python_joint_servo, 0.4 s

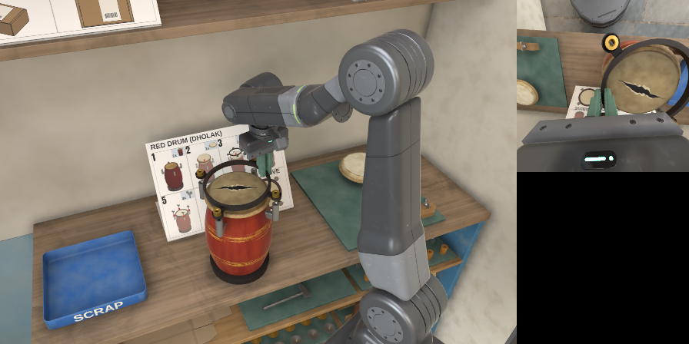R joints -2 24 89 -5 66 15, 513 -70 308, 3 -8 -100, 20 98 -7, 6. Torso joints 474. Base. Camera -112 510 967, 59 -52 -62, -66 -75 0
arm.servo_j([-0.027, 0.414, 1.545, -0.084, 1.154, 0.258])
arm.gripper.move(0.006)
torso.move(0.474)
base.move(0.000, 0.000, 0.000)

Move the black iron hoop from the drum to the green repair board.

arm.servo_j([0.125, 0.392, 1.479, -0.052, 1.240, 0.573])
arm.gripper.move(0.000)
